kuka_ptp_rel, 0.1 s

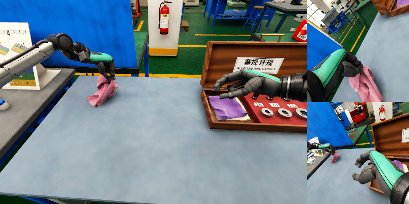R joints 85 84 -84 115 136 -31 14, 487 -179 174, -11 86 -50, 99 12 -1, 26, tips 15 26 124, 23 68 125, 6 67 125, -10 40 66, -22 39 59. L joints 78 52 -62 81 88 -57 -17, 640 233 108, 9 -7 -99, -77 63 -11, 0, tips 15 -38 125, 24 -50 126, 4 -49 126, -10 -43 56, -22 -42 51. Torso joints 229. Base. Head 4 36. Camera 149 6 443, 72 6 -70, 7 -100 -1

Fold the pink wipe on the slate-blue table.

R: GRIP(26.8)
L: PTP_REL {A1 0.74, A2 0.52, A3 0.47, A4 1.87, A5 -0.75, A6 -0.67, A7 2.02}
